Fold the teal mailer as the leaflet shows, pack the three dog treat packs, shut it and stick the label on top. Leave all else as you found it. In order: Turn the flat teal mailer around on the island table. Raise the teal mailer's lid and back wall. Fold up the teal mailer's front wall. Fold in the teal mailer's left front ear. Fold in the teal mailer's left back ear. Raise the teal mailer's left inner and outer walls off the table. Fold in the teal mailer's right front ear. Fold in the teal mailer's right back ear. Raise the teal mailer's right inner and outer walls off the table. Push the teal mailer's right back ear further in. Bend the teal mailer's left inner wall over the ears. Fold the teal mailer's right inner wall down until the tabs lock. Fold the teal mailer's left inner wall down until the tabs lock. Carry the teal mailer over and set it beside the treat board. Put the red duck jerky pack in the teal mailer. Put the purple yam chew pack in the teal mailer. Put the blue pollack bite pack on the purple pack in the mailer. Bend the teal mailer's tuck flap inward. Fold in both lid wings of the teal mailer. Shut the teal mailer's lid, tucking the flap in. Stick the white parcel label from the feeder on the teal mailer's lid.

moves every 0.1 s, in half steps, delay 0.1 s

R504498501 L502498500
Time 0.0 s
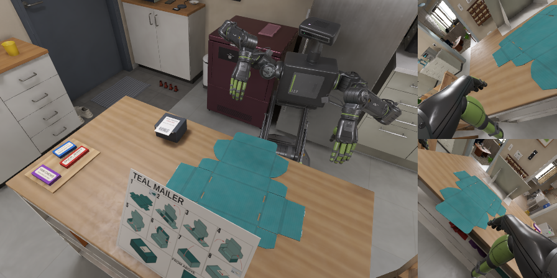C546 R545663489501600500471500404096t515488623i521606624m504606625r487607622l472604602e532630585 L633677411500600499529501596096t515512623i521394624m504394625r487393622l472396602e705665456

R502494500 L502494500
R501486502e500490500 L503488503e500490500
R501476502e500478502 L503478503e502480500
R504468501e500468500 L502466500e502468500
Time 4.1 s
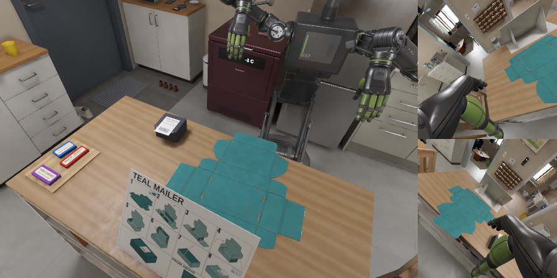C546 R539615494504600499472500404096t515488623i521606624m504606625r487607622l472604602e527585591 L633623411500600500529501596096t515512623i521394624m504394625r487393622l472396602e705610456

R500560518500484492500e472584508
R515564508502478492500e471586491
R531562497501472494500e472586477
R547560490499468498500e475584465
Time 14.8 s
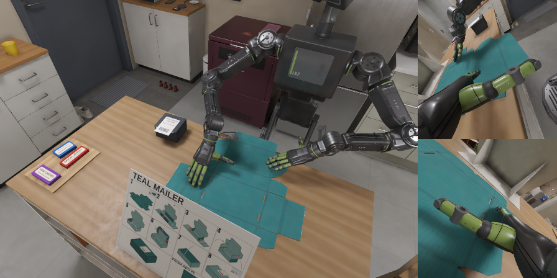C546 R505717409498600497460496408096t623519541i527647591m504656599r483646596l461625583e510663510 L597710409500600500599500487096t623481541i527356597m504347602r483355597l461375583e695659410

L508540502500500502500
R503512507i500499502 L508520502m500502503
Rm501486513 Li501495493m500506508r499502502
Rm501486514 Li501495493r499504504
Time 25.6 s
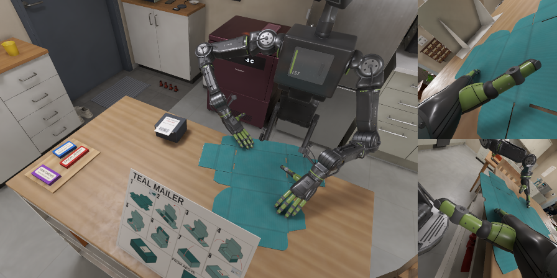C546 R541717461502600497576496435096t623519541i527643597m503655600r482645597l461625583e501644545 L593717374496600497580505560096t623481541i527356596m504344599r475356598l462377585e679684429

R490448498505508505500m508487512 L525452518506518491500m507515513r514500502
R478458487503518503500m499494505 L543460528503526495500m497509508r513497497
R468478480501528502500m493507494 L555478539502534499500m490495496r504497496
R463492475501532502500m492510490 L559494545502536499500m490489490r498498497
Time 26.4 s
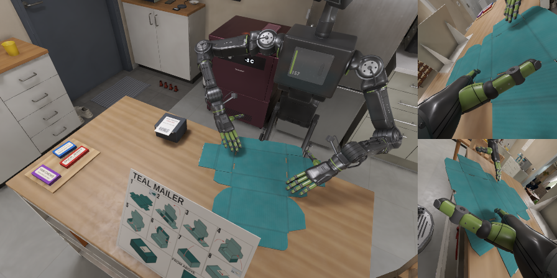C546 R529709454501600500550500414096t623519541i527644597m505652603r482645597l461625583e500641545 L611709388500600499597501524096t623481541i527357596m505348603r483356598l462377585e699679429

R463504475500532500500 L559498545500536500500
R470520481500526500500 L559498545500538500500
R480536489500516502500 L556504542502536500500
R490540500 L547518536502528499500
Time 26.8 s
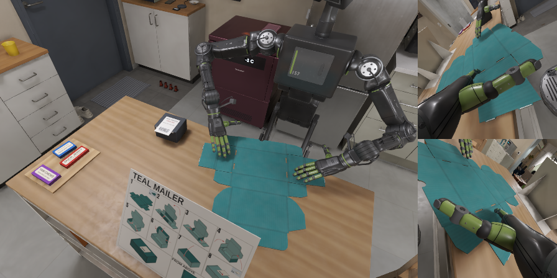C546 R520712448500600500528500404096t623519541i527644597m504653602r482645597l461625583e500643543 L626709399499600499600501492096t623481541i527357596m505347602r482355597l462377585e712673432

R494536507500502500500 L537530527500520498500
R498520508 L524540514500512500500
R502510509502498500500m499495506 L516540502
R505508513504494501500i500499501m499491510r500499502 L513524499
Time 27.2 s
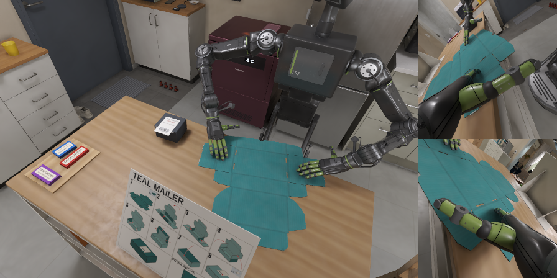C546 R519717448500600498526498404096t623519541i527644596m505657597r482646596l461625583e501645543 L632715403499600500598500479096t623481541i527357596m504346601r482355597l462377585e718670435

R509506523506488501500i500498502m499489512r500498503 L517514498501496496500m500506507r500501502
R513506534506480501500m501486514r501497504 L523510497i500502503m500512513r500503504
R517508543506474501500i500498503m504486515r501497503 L530508495499496494500i499504505m499514515r500506507
R520508546506470501500m507486514r501499501 L534508496500494492500i499505507m499514515r500507508
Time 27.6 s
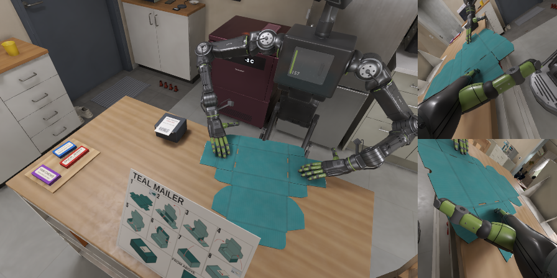C546 R520717452500600497536497407096t623519541i527643597m501655600r482644599l461625583e501643545 L635717403496600500598504480096t623481541i527356596m505343597r482353596l462377585e721670437

R523508544508470502500i499500500m510487513r501502497 L533510497502492492500i499506507m498513514r500507507
R523510540510470502500i500501499m512486513r500503495 L531512497502492492500
R522510538510470500500i500501498m513486513r499502497 L529512499500492490500i500503503m497512512r500504503
R521510532508474500500m512486513r499500500 L525514500i501499498m497511512r500502501
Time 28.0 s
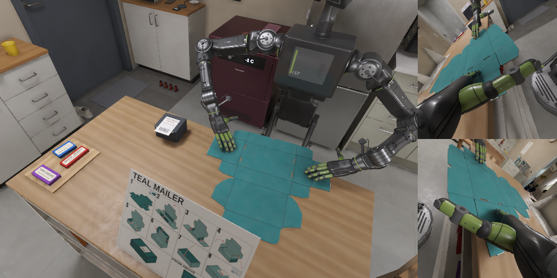C546 R524717459500600496552496414096t623519541i526643598m504654602r483645597l461625583e501641549 L640717402495600500599505484096t623481541i526359600m505346600r482357599l462377585e725666440

R517512523508480502500m509486512 L519514498501496488500i501496494m496510511r500499499
R513512515m503488511 L513514499i502496493r501498498
Rm499490509 Li502496493m497513513r501499500
Rm496491508 L506512499i500499500m497513514r502500501
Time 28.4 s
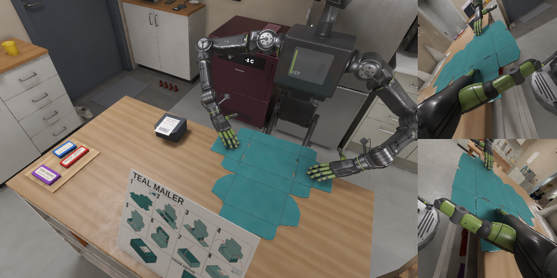C546 R526717462502600495561495421096t623519541i527643597m508652603r482645597l461625583e501640551 L643717402496600500599504487096t623481541i527355594m504344599r482355597l462377585e727665441

R504510507509494504500m494492507 Li499502503r502502503
R503502505509494504500m495493507 L506504499i499503505m498513514
R498480500m497493508 L508480502m498512512
R507460497509496504500m501495507 L508462494501494494500m499509510r500502502e504488491
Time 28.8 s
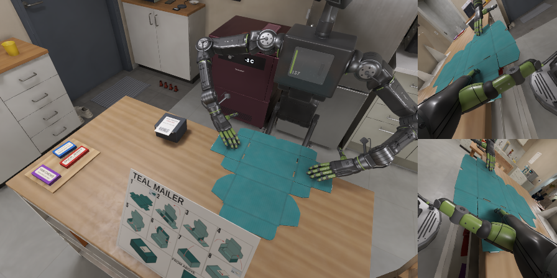C546 R527716463502600497562496422096t623519541i527643597m501652603r482645597l461625583e501640551 L643716402496600500599504487096t623481541i527356596m503346601r484356599l462377585e728664441

R543458502507490506500m504496505e494486490 L502462464505484503500m501505504r499500499
R580468508505482505500m504504496 L498468436509476512500m502497496r498499498
R594472511505480505500m502505494 L500472422509474516500m502494494r499498498
R593476513505480503500 L499476424509474516500m501494494
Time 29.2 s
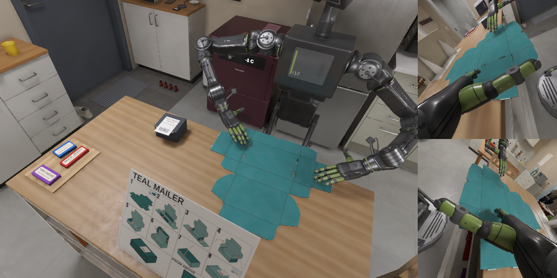C546 R538709464498600501569502428096t623519541i527643597m504649607r482645597l461625583e500638549 L643709393491599504600509500096t623481541i527356597m504352607r483356598l462377585e727664439

R591486515502478500500m500503497 L493480422508474518500
R584502517500476498500 L487494425508478518500
R577524522499472496500 L474518428507490516500m500499499
R565540521496472493500m500500499 L460536431505498513500
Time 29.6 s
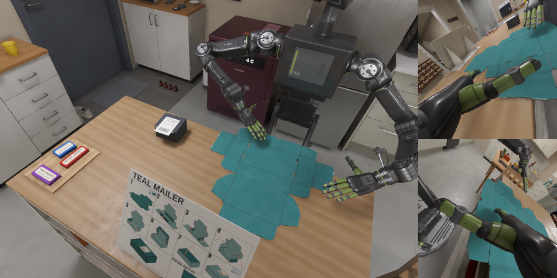C546 R557707467497600502581503441096t623519541i527643597m504654602r482645597l461625583e500643543 L641706376476597508596522517096t623481541i527357597m504347602r482355598l462377585e720668435

R540546513495482495500m500501498 L454546432504502511500
R517544508499494498500m500502497 L449548437504502511500
R503542503m500504494 L440542447506504512500
R501538504m500506493 L428532465506506512500
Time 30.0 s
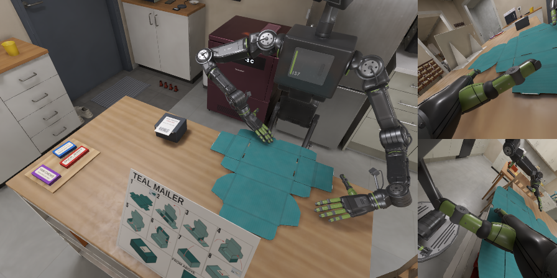C546 R564717469500600500587500450096t623519541i527643597m504653603r482645597l461625583e502649540 L629717362467593514594531517096t623481541i527357597m504346602r482355598l462377585e701674425

R500520502m501505493 L420516492503508505500
Rm500505493r500498502 L415502513500508500500
R500500502m500502497r501497504 L413496523498508500500
R500488502500500500500m500500499r500495506 L421492523500506500500
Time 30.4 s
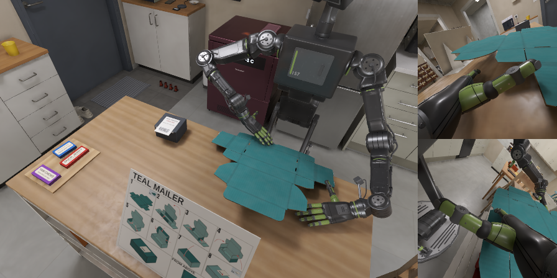C546 R564721469501600499587499450096t623519541i527643597m504657598r482646595l461625583e503651540 L611720361465592518593534512096t623481541i527357597m504346602r482355598l462377585e683675419

R498452500499504496500r500495507 L442482519500504500500
R487430487500508492500m500501499r500494507 L466474515
R466448461507514489500r500499501 L486480507
R445478436513520487500r500502497
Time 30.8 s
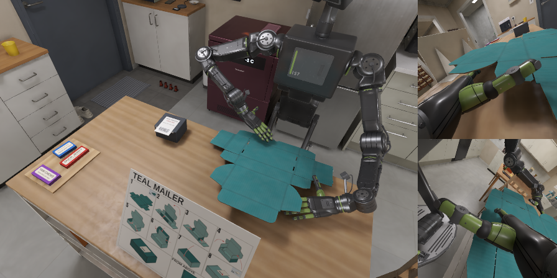C546 R562711467505600499585495447096t623519541i527643597m504655601r483641603l461625583e501648542 L599716364466592519594533509096t623481541i527357597m504346602r482355598l462377585e677675418

R436494423516524483500m500499500r500504495
R439504428516522483500r500503496 L502500500
R454526448511516488500m500497503r500502498
R472540471505510495500m500499502
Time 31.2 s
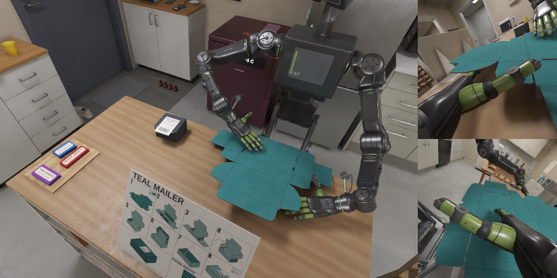C546 R551711453516598509575493434096t623519541i527643597m504655600r483644598l461625583e501650534 L599716364465592519594533509096t623481541i527357597m504346602r482355598l462377585e677675418

R485538494r498500500e505512487
R488532507m498498503r496497503 Li500499499
R489532512m495494506r495494506
R489532512m492494507r493489511 Li501498498
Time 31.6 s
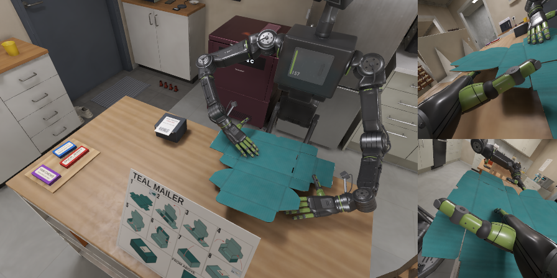C546 R546718450520598508572490432096t623519541i527643597m507658596r484649592l461625583e502653531 L600716364466592519594533509096t623481541i526357597m504346602r482355598l462377585e677675418

Rm491492509r493486514
Rm491487514r492487514 Li503499498
Rm493486515r493488513l500500499 Li504496494
Rm495486515l501500500 L500496502
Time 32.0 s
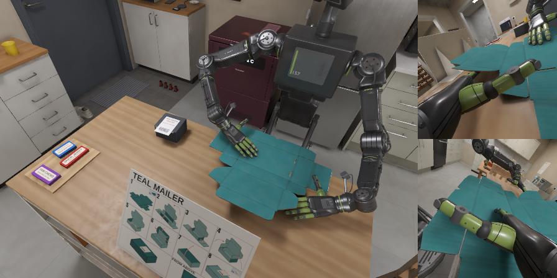C546 R546719450521598506573488432096t623519541i527643597m503657597r481648592l461625583e503654532 L600716364466592519594533509096t623481541i526356596m504346602r482355598l462377585e677675418

R491518510m497486515r497488513l500500499 Li503497494
Rm500486515r499488513 Li501499497
Rm501486514r501487513 Li499502501
Rm503488513r502486514 Li497504505
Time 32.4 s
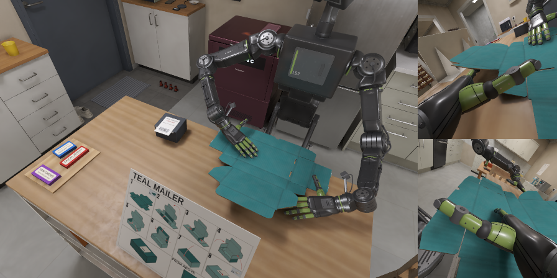C546 R546719449522598505573487433096t623519541i527643597m503656600r481647595l461623585e503654532 L600716364466592519594533509096t623481541i529354592m504346602r482355598l462377585e677675418

Rm502489511 Li496504506
Rr500486513 L491484504494510501500i496504506
Rm499492509r498486514 L478470507486524499500i498505506
Rm496491509r495486513 L478454507483530492500i502504505
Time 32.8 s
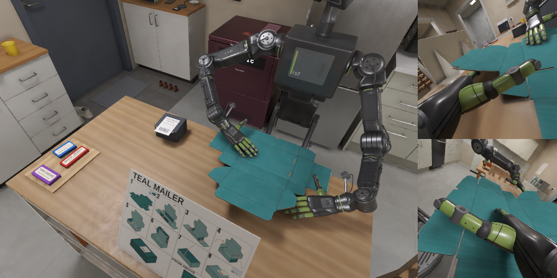C546 R546719449522598504572487432096t623519541i527643597m507654601r485646596l461623586e503654532 L599714364466592518594533504096t623481541i522360600m504346602r482355598l462377585e676674417

Rm494491509r493487513 L488442507482530488500i509499499
Rm492492507r491486513 L500432510483532486500i514492491
Rm492491508r491486513 L507428516483532484500i514489487
Rm493490509 L510424527481532483500i515490486
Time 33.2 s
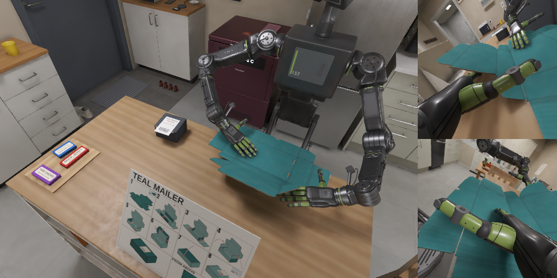C546 R545719449522597504572486432096t623519541i527643597m503654601r481646597l461623586e503653533 L598702365479597513595524479096t623481541i527361602m504347602r482355598l462377585e673668412

Rm496490510 L513422542481530483500i509492487e519468480
Rm500492509r497487512 L516426557486524482500i501496493
Rm503494508r499488511 L517436568491516484500i492495493
Rm506495507r501489511 L523450577495510487500i487495492
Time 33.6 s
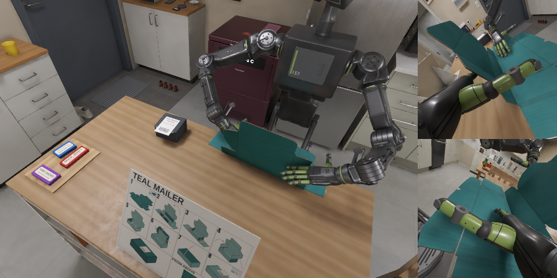C546 R545719450522597503572486432096t623519541i527643597m502654601r480645597l461623585e503653533 L601686374493600503591508460096t623481541i534354594m504347602r482355598l462377585e677661408

Rm507493508r502488512 L530462585496508489500i487495492
Rm506492509r502487513 L537480587497508493500i489496492
Rm504496504 L542494586499508498500i498496493
Rm501500500r497486513 L545512582i509496494
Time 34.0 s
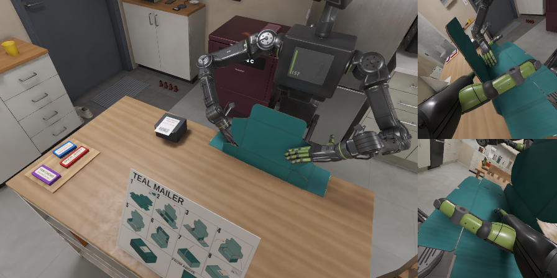C546 R545719449522597504571487431096t623519541i527643597m507655601r485646596l461623585e503653533 L608680392500600500589500455096t623481541i517351589m503347602r482355598l462377585e686662410

Rm498505493r494486513 L542524577502502500500i514497495
Rm495505492r491485513 L534534565i514499498
Rm492505492r490485514 L527538551i513504504
R502518509m495503495r491485514 L520542539i512505506
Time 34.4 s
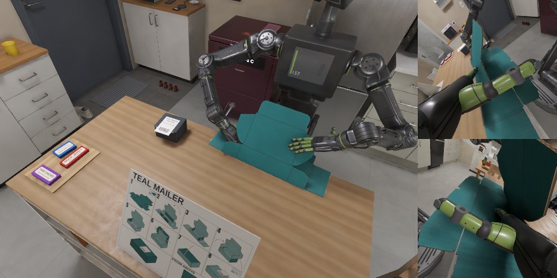C546 R545719450522598504571487431096t623519541i527643597m506658597r483647595l461623585e503653533 L616685406500600500589500454096t623481541i527349586m504346602r482355598l462377585e699666417

Rm501500500r492486513l498504495 L518542531i508506507
Rm503498503r495486514l497504495 L507512497i502504506
Rm504498503r498486514l496503495 L494468454i494505507
Rm506498502r501487514l496503495 L483448422i486507509
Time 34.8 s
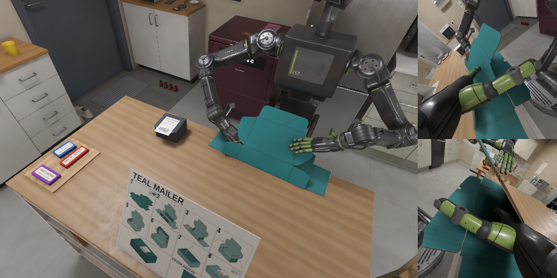C546 R545720450522598504572487432096t623519541i527643597m502659595r478649591l460625583e503654533 L619692411500600500589500454096t623481541i536353591m504346602r483355598l462377585e705668421

Rm507499501r504487514l497503495 L478450411i486508509
Rm507501499r505488513l500501497 L470464407498498500500i486508507
R502516511513498505500m504503495r504489512l503499503 L466478408498494500500i493505504
Rm499504494r501490511l505496506 L467498412501490504500i502500500
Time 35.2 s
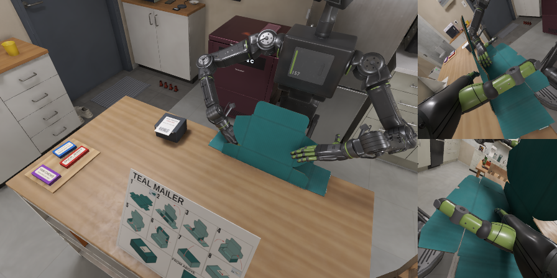C546 R545719449521598505571488431096t623519541i527643597m508658597r484648592l457628578e503654532 L614682393500600501589501454096t623481541i519361601m504346602r483355598l462377585e693663412

Rm494499501r498491511 L468522415502484511500i512494495
Rm495494508r495492510l502497504 L474546424503478513500i514491490
Ri500499502m497493509r493492510l501496505 L481560432505472515500i509495495
Ri500497504m498490512r492491511l501494508 L510560441503470513500i501499499
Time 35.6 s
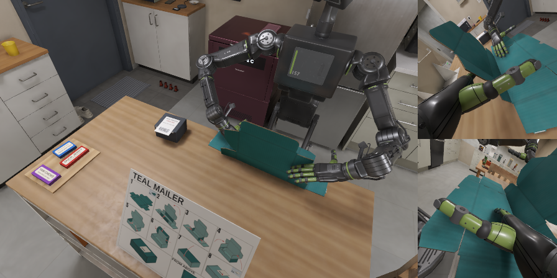C546 R545720450522597505571488431096t623519541i527644596m505659595r483650591l461625583e503654532 L606688373492600504594509467096t623481541i528356596m504346602r483355598l462377585e683662409

Ri500499501m498488514r492489512l500492509 L543552448500468508500
Rm498488514r492486514l500492509 L575538462498470501500
Ri500502498m499487514r494486514l498497503 L592522474497474497500i499501501
Rm500486514r496486514l497502497 L599510490497478493500
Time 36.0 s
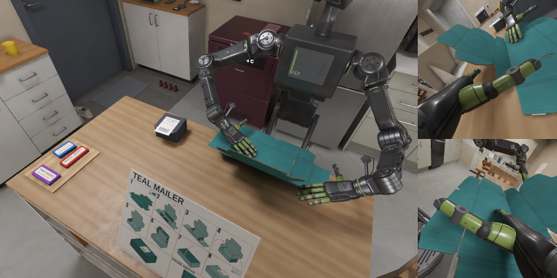C546 R545719449522598504572487432096t623519541i527642598m503655600r480646596l460621588e503653533 L617698363487599502599513489096t623481541i528356596m504346602r483355598l462377585e689666413

R499522514m502486514r498486513l498504495 L598504504500482492500
Rm503486513r500486513l500504495 L585496530500488490500
Rm504486513r501487513l502504494 L570486561500496490500
Rm504487512r502487513l503502497 L562480578500500490500
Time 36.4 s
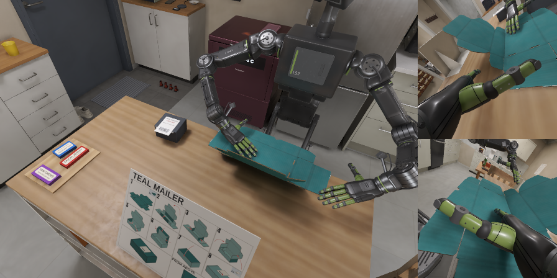C546 R545718449522597504571486431096t623519541i527644597m504653602r482645597l458624584e503654533 L637698366493600500600507500096t623481541i527357597m504346602r483355598l462377585e706664420

Rm504487512r502488512l503499501 L559480581500500490500
Rm502488512 L540486559502500492500
Rm500488511r499489511 L514492528
Rm498489511r498490510
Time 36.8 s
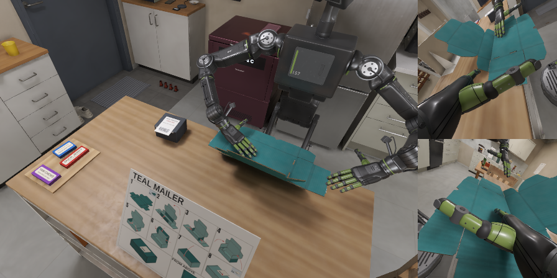C546 R545718449522597504571486431096t623519541i527644597m506653602r484645597l461623584e503654532 L648695380499600500600501500096t623481541i527357597m504346602r483355598l462377585e723658429

Rm496489511r497491509
Rm495489511r496491508
Rm494488512r495492508
Rm494487512r496491509
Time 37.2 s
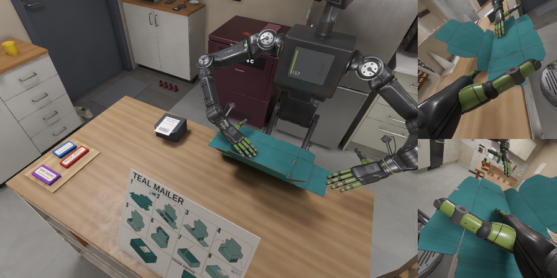C546 R545719449523597504571486431096t623519541i527644597m505654601r482646596l462623584e503654533 L647695380499600501600501500096t623481541i527357597m504346602r483355598l462377585e723658429

Rm496487512r498489511 L498500500
Rm498487512r500487513
Rm500486514r502487513
Rm501487513r503488512
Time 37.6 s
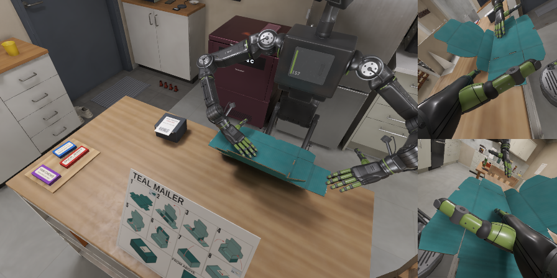C546 R545719449523597504572486431096t623519541i527644597m503654601r480646596l462623584e503654533 L647695380499600501600501500096t623481541i527357597m504346602r483355598l462377585e723658429

Rm502488512r504488512
R502512511m502488512r504489512
R512482503r503489511
R518456494514496509500m499489511r502489511
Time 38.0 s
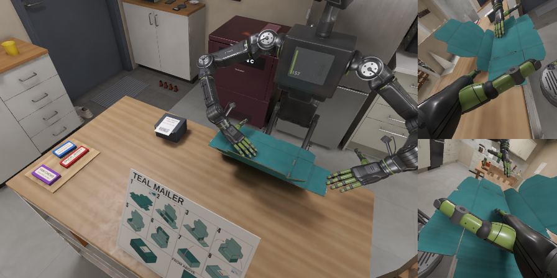C546 R545718449522597505571487431096t623519541i527644597m506652604r483644599l462623585e503653532 L647695379499600501600501500096t623481541i527357597m504346602r483355598l462377585e723658429

R512446493517492516500m498495505r501495505
R504442493517490523500m498505495r498505495
R499444494515490522500m499509491r497508491
R497446495514490520500m500508491r498508492 L500498502
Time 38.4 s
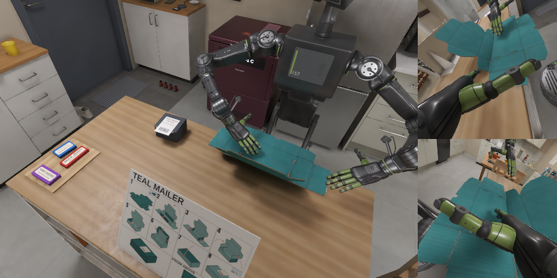C546 R547706447510598516575503434096t623519541i527644597m504646609r484639604l462623585e501649526 L647695379499600501600501500096t623481541i527357597m504346602r483355598l462377585e723658429

R497446495514492520500m501505495
R497454495512492519500r500502498e497474458
R499472498507494512500m500501499e498480473
hold
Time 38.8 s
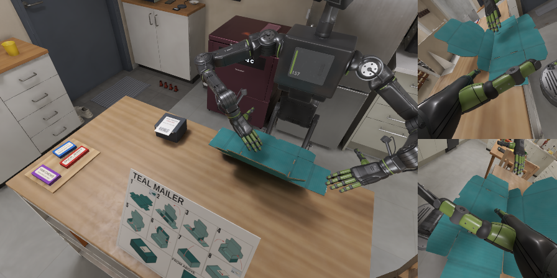C546 R545696446495597525577520440096t623519541i527644597m505653602r483645598l462623585e500644517 L647695379499600501600501500096t623481541i527357597m504346602r483355598l462377585e723658429

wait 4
R500500502
hold
hold
hold
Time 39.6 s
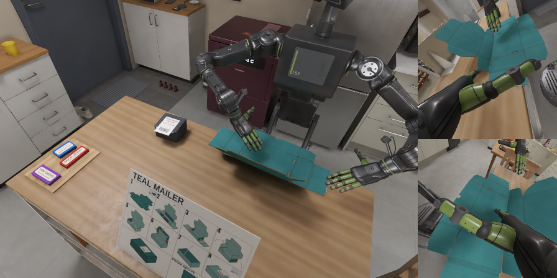C546 R545696446494596526578521440096t623519541i527644597m504653602r483645598l462623585e500643516 L647695379499600501600501500096t623481541i527357597m504346602r483355598l462377585e723658429

B494499499
B480497498
B465495497
B455494497
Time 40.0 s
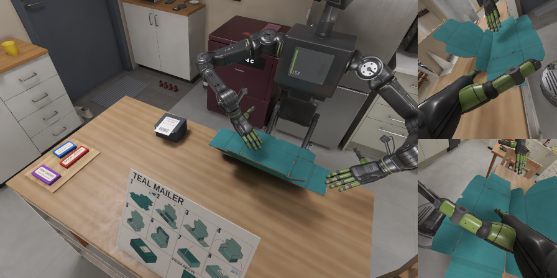C546 R546697450495596527577521440096t623519541i527644597m504653602r483645598l462623585e501643520 L648696383500600501600500500096t623481541i527357597m504346602r483355598l462377585e724658432

B454494496
R499498504 B462495497
B476496498
hold
